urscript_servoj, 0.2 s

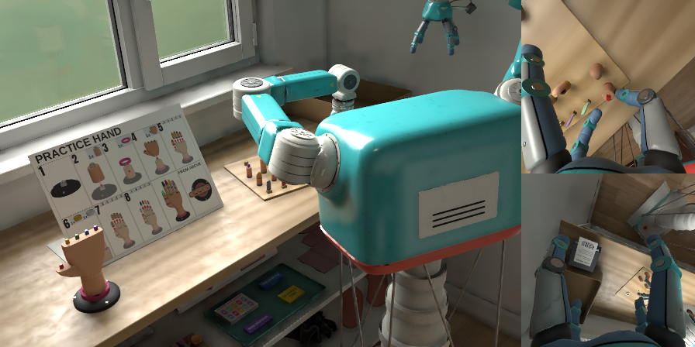R joints 130 78 -93 92 -57 105 131, 438 -324 328, 0 0 -100, 0 100 0, 126, tips 0 -73 123, 72 0 123, 0 72 123, -72 0 123. L joints 99 22 -76 87 -86 88 7, 430 -26 70, 0 0 -100, 21 -98 0, 31, tips 0 23 123, 96 0 108, 0 -22 123, -92 0 112. Torso joints 298. Base. Camera -936 692 797, 84 -28 -46, -35 -93 -7
servoj([2.2631, 1.3621, -1.6272, 1.6014, -0.9985, 1.8318, 2.2934]) # right
rq_move(0) # right
set_thumb([0.000, -0.073, 0.123]) # right
set_index([0.072, 0.000, 0.123]) # right
set_middle([0.000, 0.072, 0.123]) # right
set_ring([-0.072, 0.000, 0.123]) # right
servoj([1.7235, 0.3843, -1.3236, 1.5235, -1.5011, 1.5310, 0.1207]) # left
rq_move(192) # left
set_thumb([0.000, 0.023, 0.123]) # left
set_index([0.096, 0.000, 0.108]) # left
set_middle([0.000, -0.022, 0.123]) # left
set_ring([-0.092, 0.000, 0.112]) # left
set_torso([0.298])
set_base([0.000, 0.000, 0.0000])

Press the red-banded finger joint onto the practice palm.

servoj([1.7241, 0.3852, -1.3228, 1.5251, -1.5006, 1.5312, 0.1228]) # left
set_ring([-0.096, 0.000, 0.108]) # left
set_base([0.000, 0.000, -0.0001])
